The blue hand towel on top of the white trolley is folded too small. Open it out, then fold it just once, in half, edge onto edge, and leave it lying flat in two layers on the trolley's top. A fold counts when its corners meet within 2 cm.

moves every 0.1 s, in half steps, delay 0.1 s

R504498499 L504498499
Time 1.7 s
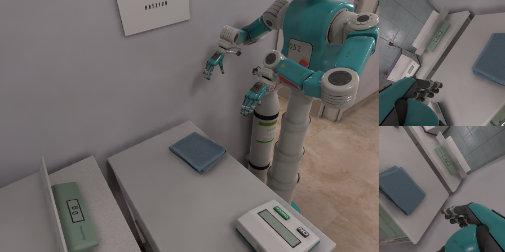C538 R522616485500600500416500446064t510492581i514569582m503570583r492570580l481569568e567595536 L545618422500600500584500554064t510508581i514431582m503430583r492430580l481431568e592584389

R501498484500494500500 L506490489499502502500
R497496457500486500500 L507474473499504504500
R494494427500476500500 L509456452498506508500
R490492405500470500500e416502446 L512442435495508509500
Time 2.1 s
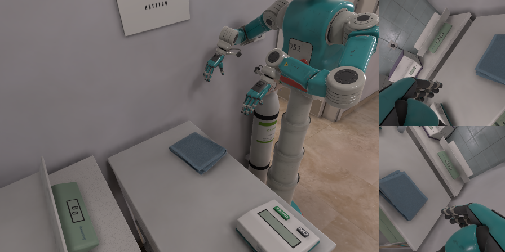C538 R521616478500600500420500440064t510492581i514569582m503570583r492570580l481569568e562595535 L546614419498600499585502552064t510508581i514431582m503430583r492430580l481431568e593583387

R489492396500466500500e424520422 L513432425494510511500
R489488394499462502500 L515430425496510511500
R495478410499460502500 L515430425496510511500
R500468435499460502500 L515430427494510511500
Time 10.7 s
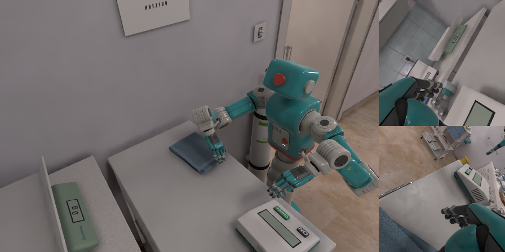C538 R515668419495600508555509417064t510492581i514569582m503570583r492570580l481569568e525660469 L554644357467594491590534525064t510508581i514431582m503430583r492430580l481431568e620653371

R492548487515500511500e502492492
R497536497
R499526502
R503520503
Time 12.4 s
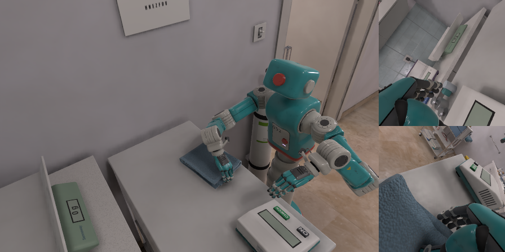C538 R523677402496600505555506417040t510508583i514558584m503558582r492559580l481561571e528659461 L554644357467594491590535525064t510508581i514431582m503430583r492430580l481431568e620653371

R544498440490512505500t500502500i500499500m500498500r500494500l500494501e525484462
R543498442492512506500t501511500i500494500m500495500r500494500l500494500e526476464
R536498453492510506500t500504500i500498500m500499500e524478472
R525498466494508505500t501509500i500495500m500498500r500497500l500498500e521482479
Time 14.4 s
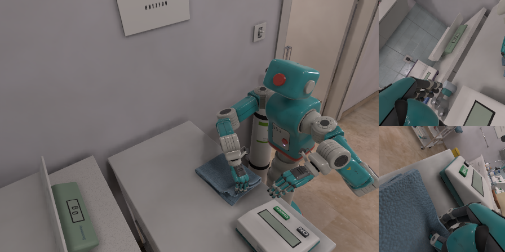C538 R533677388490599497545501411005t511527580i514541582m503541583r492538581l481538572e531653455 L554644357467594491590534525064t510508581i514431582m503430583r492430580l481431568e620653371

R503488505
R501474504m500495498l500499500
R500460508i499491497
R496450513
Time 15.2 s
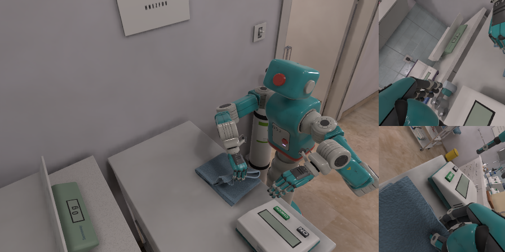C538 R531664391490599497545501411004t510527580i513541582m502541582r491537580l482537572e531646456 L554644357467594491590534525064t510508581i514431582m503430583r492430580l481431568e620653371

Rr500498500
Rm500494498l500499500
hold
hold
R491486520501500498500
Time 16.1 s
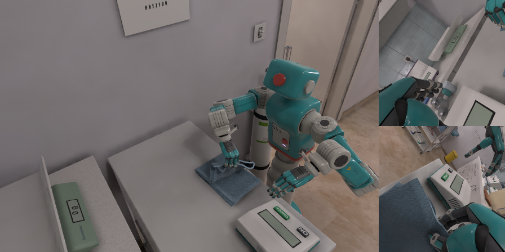C538 R525656400495600499545501411004t511526580i514541583m503540583r492536581l482536572e528644461 L554644357467594491590534525064t510508581i514431582m503430583r492430580l481431568e620653371

R451452581500498492500
R449460582497498495500e486478546
R448472586497498497500
R450494587495498496500
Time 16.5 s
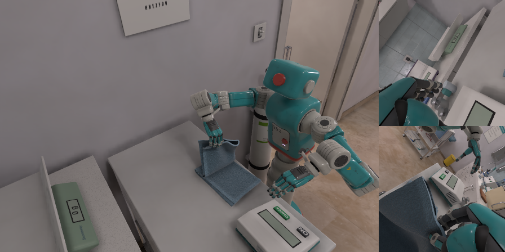C538 R514647416500600498546498411004t511527580i514541583m503540583r492536580l482536572e524639470 L554644357467594491590535525064t510508581i514431582m503430583r492430580l481431568e620653371

R452518586495498496500
R453536584496498499500
R456546580496498499500
R461550570497498497500
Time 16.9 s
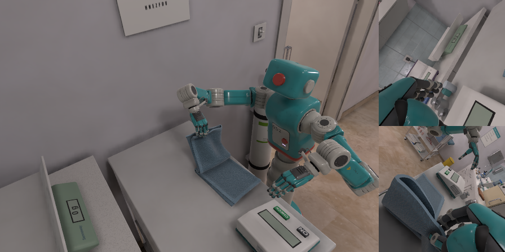C538 R503651434503600495547494412004t511527580i514541583m503540583r492536580l482536572e521643483 L554644357467594491590534525064t510508581i514431582m503430583r492430580l481431568e620653371

R469552559497498497500
R473552552496498499500
R474552548496500499500
R475552547496500499500
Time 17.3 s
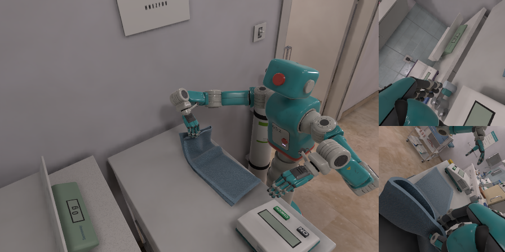C538 R495662446504600492548491413004t511527580i514541583m503540583r492536580l482536572e520650492 L554644357467594491590534525064t510508581i514431582m503430583r492430580l481431568e620653371

R477552545
R482544538498498499500
R487532529
R494516519t501512495
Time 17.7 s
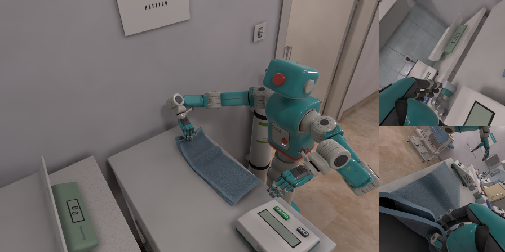C538 R490672454506599490549488414004t511527580i514541583m503540583r492536580l482536572e520654497 L554644357467594491590534525064t510508581i514431582m503430583r492430580l481431568e620653371

R499504510504500501500r500499500
R500500506505500504500t500507497i500493497m500496498r500501500l500502500
R500498506507500504500t499497500i500500499m500502499r500506500l500507500
R502496507509500505500t499491502i500504500m500505500r500508500l500510500
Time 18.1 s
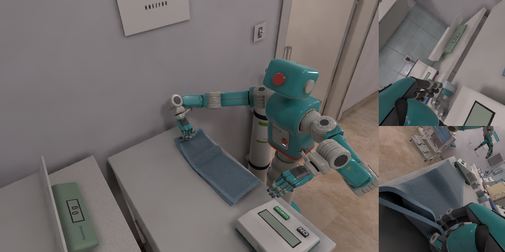C538 R489674456504600492549491413005t511526580i514541583m503541583r492537581l482537572e520654497 L554644357467594491590534525064t510508581i514431582m503430583r492430580l481431568e620653371

R502492507511500506500t499489502i500505500m500505500r500509500
R502484507512500508500t499488501i500507500m500506500r500508500l500508500
R503476505512502508500t500493500 Lt500499500i500502500r500503500l500502501
R503462503505508504500m500503500r500504500l500504500 Lt500494502i500503501m500502500
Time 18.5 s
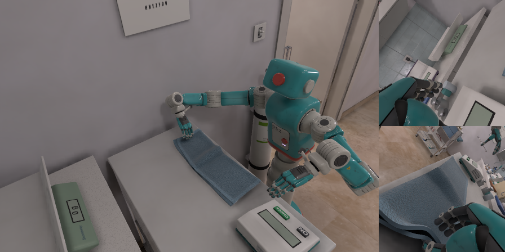C538 R488672458499600501549501413024t510514582i514548583m503547583r492547581l481548572e520652496 L554644357467594491590534525064t510508581i514431582m503430583r492430580l481431568e620653371

R503450503498516499500t500498500i500502500m500503500r500503500l500504500 L501500503t500497501i500503501m500505500r500504500l500503501
R499442502493526496500i500502500 L499502504t500495500i500505500m500505500r500505500l500502501
R498444499491532495500 L496504505m500505500r500505500l500502501
R493464496492536498500e502482507 L491506510t500497499i500503499m500505500r500504500l500503502
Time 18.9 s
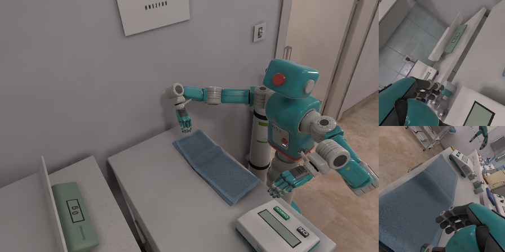C538 R488661458500600499536499407029t510511582i514551583m503551583r492551581l481553572e520648496 L554644357467594491590534525056t510502583i514437583m503435583r492436580l481435569e620654371

R489486494496536501500 L486508512t500498500i500500501m500502500r500504500l500504502
R487498496497536501500 L483510514t500490501i500505501m500504500
R487500496498538499500 L483510514t500496501i500503500m500501500r500503500l500504501
R487500496498538499500 L483510514t500492500i500505499m500502500
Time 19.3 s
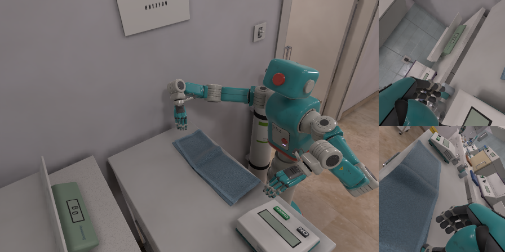C538 R485658456500600496510496401030t510511582i514551583m503551583r492551581l481553572e521646499 L550646360467594491591534525046t510496583i514440584m503440583r492440580l481439571e618654371

R487500494498536499500 L484510512t500499499i500501499m500504500r500503500l500503501
R487500494497536501500 L483512514t500502499i500499499m500502500
R487502494497538501500 L481512515501498498500t500497500i500503500m500504500r500502500l500502500
R489504494497538501500 L473516519504494495500t499500500i500503500
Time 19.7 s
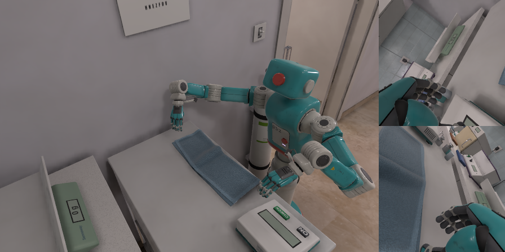C538 R481658455499600495483495402030t510511582i514551583m503551583r492551581l481553572e521647501 L546649362467594491591534525042t510494582i514442582m503442583r492443580l481442572e615656371

R489508496499536502500 L463522524504490493500t500494500i500504500m500502500r500502500l500501500
R489512496499536502500 L458526527505488491500t500501500i500501500
R489512494497536501500 L456526528504486489500t500499500i500501500r500502500l500502500
R491512495497538501500 L456524528504486489500t500501500i500501500m500502500l500501500
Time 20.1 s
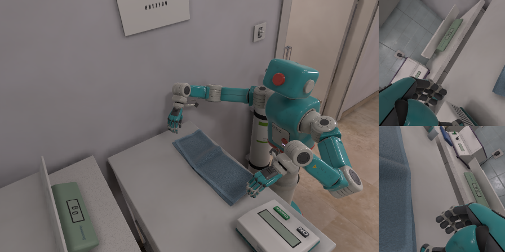C538 R478660453497600495457494410030t510511582i514551583m503551583r492551581l481553572e521649503 L538654367474596492590528533036t510491582i514446583m503445583r492445580l481444572e607657372

R491512495497538501500 L457526529506486489500m500501500r500502500l500502500
R491510495497536501500 L458526527506484489500t500494499i500503500m500502500
R491512495497536501500 L458526527506486489500t500498500i500502500m500503500r500502500l500502500
R489512494497538501500 L456526528506486489500t500495500i500503500m500502500
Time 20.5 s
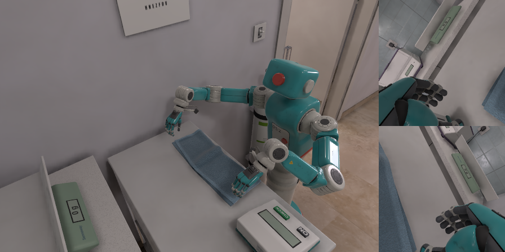C538 R475663452494600494434492425030t510511582i514551583m503551583r492551581l481553572e522650504 L528659372483598493588519544032t510488582i514448583m503447583r492447580l481446572e596657375

R491510495497536501500 L458526527504486489500t500501500i500501500m499500500
R493510496499530502500 L466522523503488490500m500501500
R497506497499522502500 L476516517502492494500
R501502498499512502500 L489508509503496499500
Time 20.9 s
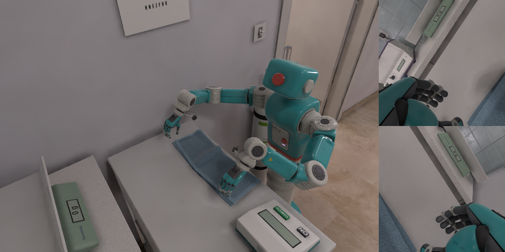C538 R472665451492600495418490444030t510511582i514551583m503551583r492551581l481553572e521651503 L519665378491599494585510552030t510488582i514449583m503448583r492448580l481447572e586657380

R503500499500504500500
L504498501500500500500
hold
hold
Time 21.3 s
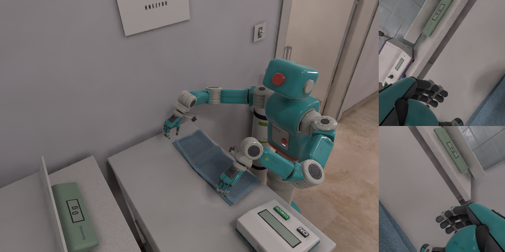C538 R472666451492600495416490446030t510511582i514551583m503551583r492551581l481553572e521651502 L518665378492600495584510553030t510489582i514449583m503449583r492448580l481447572e584657381

hold
hold
R504498499 L505500497
R505498497
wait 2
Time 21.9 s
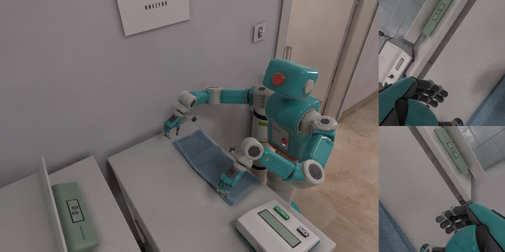C538 R472666451492600495416490446030t510511582i514551583m503551583r492551581l481553572e521651502 L519665378492600495584510553030t510489582i514449583m503449583r492448580l481447572e584657381

hold
R516518503500506500500e501500509 L511520504500494500500
R527538507500512500500e506512521 L518540508500490500500
R531548508500512500500 L520548509500490500500
R525546506500510500500 L518546508500492500500
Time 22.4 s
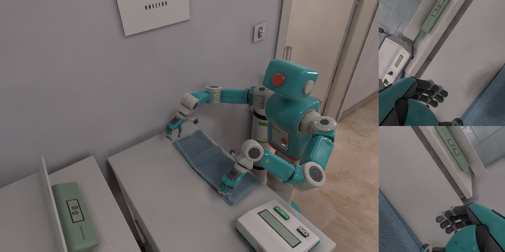C538 R475670451491600495414490450030t510511582i514551583m503551583r492551581l481553572e522652505 L520670379492600494582510556030t510489582i514449583m503449583r492448580l481447572e585660381

R516538503500506500500 L511536504
R508524500t500501500i500499500m500499500r500498500l500497500 L506524500i500501500m500501500r500503500l500503500
R506512502t500507499i500497500r500496500l500494500 L506512502t500494500i500503500m500502500r500505500l500506500
R507502504t500505500i500496500m500495500r500495500l500496500 L507504504t500496500i500504500m500505500l500503500
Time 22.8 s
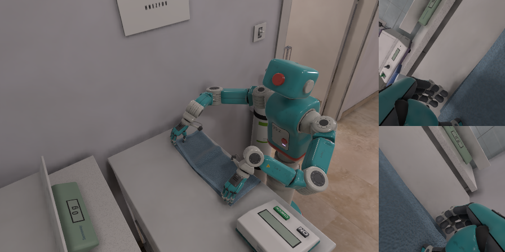C538 R478678452491600496412490454030t510512582i514551583m503551583r492550581l481552572e523656508 L522678380492600494580510559030t510489582i514449583m503449583r492449580l481448572e588665380

R507500504i500495500m500495500l500497500 L507502504t500496500i500504500m500505500r500503500l500503500
R508502502t500505500m500498500r500496500l500497500 L508502502t501495499m500502499r500505500l500504500
R508500502t501512497i500493499m500497499r500496500l500495500 L508500502t501488497i500506499m500503499r500505500l501505500
R508500502t502517494i499491497m500495498r500496500 L507500504t502483495i500509498m500504499r500504500
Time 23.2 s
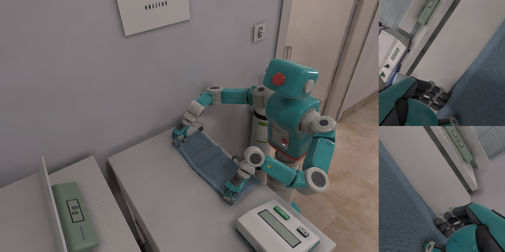C538 R479678452491600496412490454019t510518582i514546583m503546583r492545581l481547572e524656509 L523678380492600494580510559020t510483582i514454583m503454583r492454580l481453572e589665380

R508500502t502514495i499492498r500496500l501496500 L507500504i500508498m500504499r500503500l500503500
R509500505i500494498m500496499 L509500505t501491497i500506498m500504499r500503500l500503500
R509498505l500498500 L509500505i500506498m500504499r500503500l500503500
R510498503t501508497i500493498m500497500r500498500l500498500 L509500505t501492497i500507498r500503500l500503500
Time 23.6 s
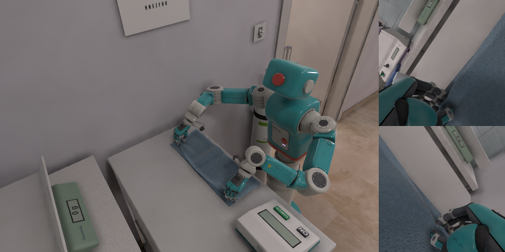C538 R480679453491600496412490454004t511529579i514542582m503542581r492540581l482542572e524656510 L524679381492600494580510559004t511472579i514459582m503457582r492459580l482458572e589666380

Ri499492498 Lm500504499
R506500502m500497500r500498500l500498500 L506498502t500492497i499507498r500502500l500502500
Rt501508496i500491497 Li499508498
R504496501t501509496m500497499r500498500l500498500 L504498501t500491496m500504499
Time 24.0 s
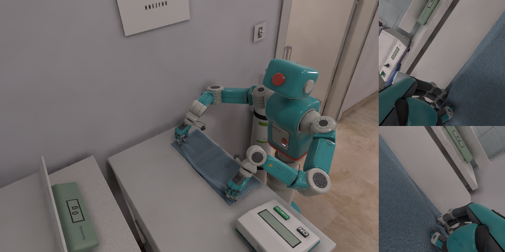C538 R481679454491600496412490454003t511529579i513542582m503541582r492539581l482540572e524656511 L525679382492600494580510559003t512472579i514459582m503459581r492462580l482461572e590666379

R504486501m500497499 L504488501i500509497r500501500l500501500
R504474501 L504476501t500490496r500502500l500502500
R510462503i499491497 L509460505m500504499
R517452505t501510496 L514452509i499509497
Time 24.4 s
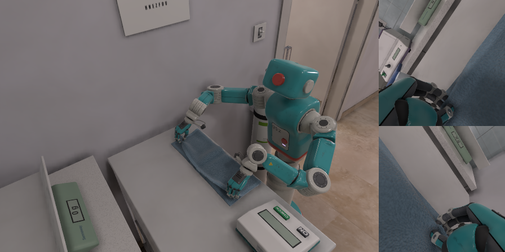C538 R481676454491600496412490454002t511529579i515541582m502540582r492537581l482538572e524655511 L525676382492600494580510559002t511472580i514460582m502460582r492464580l482463572e589665379

R518452508m500497499 L518452510t500489495
R517462507 L516462509m501504499e497478497
R511478506i499490497r500499500l500499500 L511478506r500501500l500501500
Rm501496499 Li500510497
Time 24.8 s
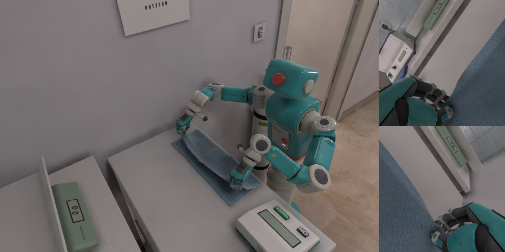C538 R484667455491600496412490454002t511529580i514541582m502540582r492537581l482538572e524652511 L528667384492600494580510559002t511472580i514460582m502461582r492465580l482464572e588660379

Lm500504498
R504498499t501511495r500499499 Lt501488495
R504498499m500496499l500499500 Li499510496m500505498r500501500l500501500
Rr500499500
Ri500490497 Lt500487494
Lm500505498r500501500
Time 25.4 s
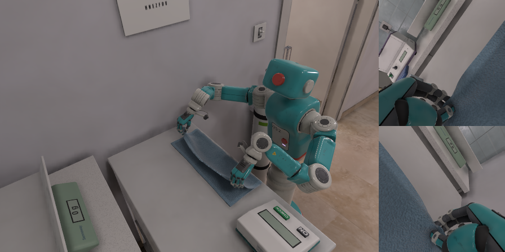C538 R485666455491600496412490454001t511529580i514541583m503539582r492535580l482536572e524652512 L528666384492600494580510559001t511472581i514461583m503462582r492467580l481465572e588659379

Ri499489496r500499500
Rt501512494m500496498l500499500e495524484 Lt501487494
Re494534479
Re495536477
Re495534475
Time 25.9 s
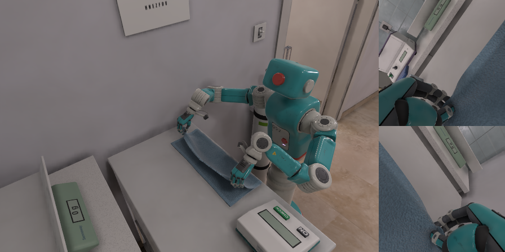C538 R485666455491600496412490454001t510529580i513540583m502539582r492534580l482535572e524655510 L528666384492600494580510559001t511472581i514461583m502462582r492467580l482466572e589659379

Re496536472
Re497534470
hold
hold
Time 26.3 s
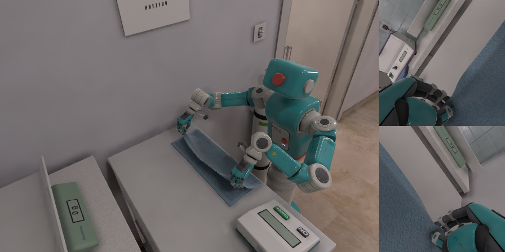C538 R484666455491600496412490454001t510529580i513540583m502539582r492534580l482535572e523662505 L528666384492600494580510559001t511472581i514461583m502462582r492467580l482466572e588659379

hold
hold
R503474499496500507500 L502474501496502507500
R501446496491498516500 L501446498491504516500
R499420496486496523500 L499420496486506523500
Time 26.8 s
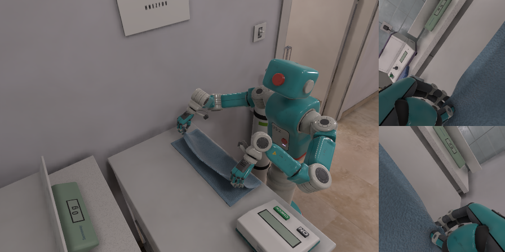C538 R484664455490599494412488454001t510529580i513540583m502539582r492534580l482535572e523663505 L528664384491599493580512558001t511472581i514461583m502462583r492467580l482466572e588659379

R497402495485494529500 L500404494483506528500
R498394493483494533500 L498396493480506529500i500511496l500501500
R498394493483494533500t502512495 L498394493480506529500
R493396489482494530500 L495396490480506529500i499511496
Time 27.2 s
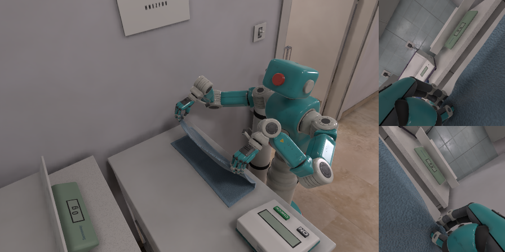C538 R483645454471594483418466453001t510529580i513541583m502539582r492534580l482535572e522656502 L527645382472594482578533552001t511472580i514461583m502462583r492467580l481466572e588651378

R488398484483496528500 L490398486481504528500
R484400478483498528500 L483400480483502526500
R481402475485498527500 L481402475483500526500
R477404474485500527500 L479404473483500526500e488454519
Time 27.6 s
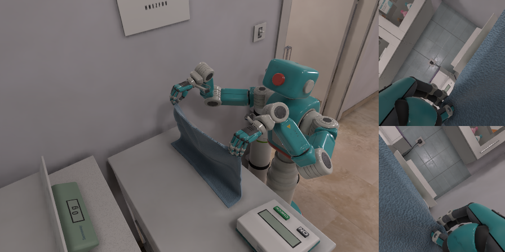C538 R479623450453583471429444457000t510530580i513541583m502539582r492534580l482535572e520648496 L523623379453583471571555544000t511471580i514461583m502462583r492467580l481467572e586642380

R474410471483500526500m501495498 L475412471485500527500m501505498e487458521
R461438456483502528500 L465438459485500529500e484476518
R449468442483504528500 L450468445483498528500
R439492433483504528500 L441492435483498528500
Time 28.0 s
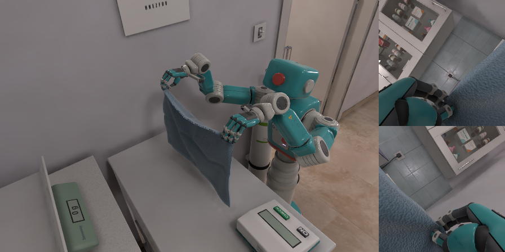C538 R472605443438569462441427464000t510530580i513541583m503540582r492534581l482535572e521638486 L517605372438569462559572536000t511471580i514460583m503462583r492467580l481467572e583634384

R441506435486502525500 L442508438484498524500r500501500
R463524457495500509500 L465526458493500508500i499512495
R491540482504496493500 L493540483504500493500
R518556508512494481500 L520554509512500481500
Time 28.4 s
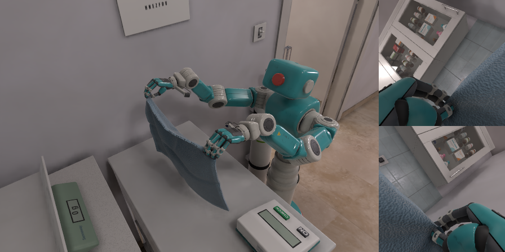C538 R460606430428556458452417472000t510530580i513541583m503540583r492534581l482535572e523638477 L505606359430556456547583530000t512471580i514460583m503462583r492468580l481467572e579636387

R540566525517494474500 L540566525517500474500
R554572534518498470500 L554572534519500472500
R561574538518500470500 L561574538520500471500
R563574539518500470500 L563574539520500471500e536530473
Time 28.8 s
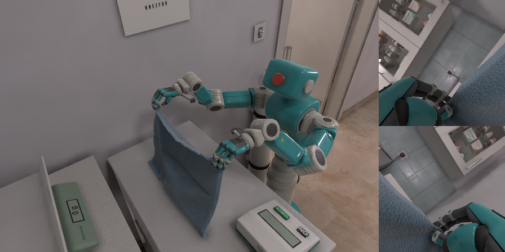C538 R466620433441571463440430462000t510530580i513541583m503539582r492534580l482535572e520646483 L511620363441571462560570538000t511471580i514460583m503462583r492468580l481467572e584643381

R563574539518500470500e500532548 L563574539518500470500
R563572539518500470500e503528545 L563572539518500470500t501487494
R561570538517500472500 L561570540517500472500
R556568535517498474500 L556566536517500474500
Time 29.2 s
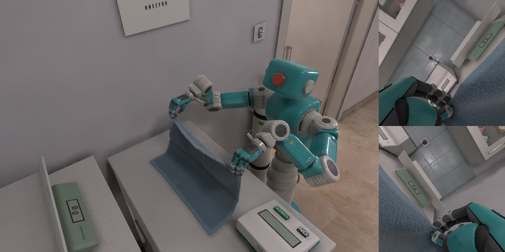C538 R480636442458587473427450454001t510529580i513541583m503539582r492534580l482535572e520654493 L525636371458587473573550546000t511471580i514461583m503463583r492468580l481467572e592649376

R552564533516500476500 L552564533516500476500
R552562533515500478500 L553562531515500478500
R552562533513500479500 L553562531515500480500
R552562533513500479500 L552562533513500479500
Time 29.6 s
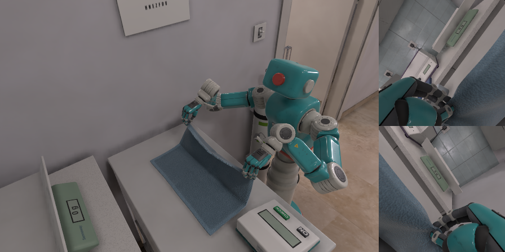C538 R492651449474595484420470449001t511529580i513541583m503539582r492534580l482535572e522660501 L537651379474595484580530551000t511471581i514461583m503463583r492468580l481467572e598655374

R551562531514500477500e516512541 L551562533514500477500e532514493
R551562531514500477500e519504546 L551562533514500477500e534506492
R551560533513500479500e520504542 L551560531513500479500
R544550526512500483500e517506533 L542550526512500483500
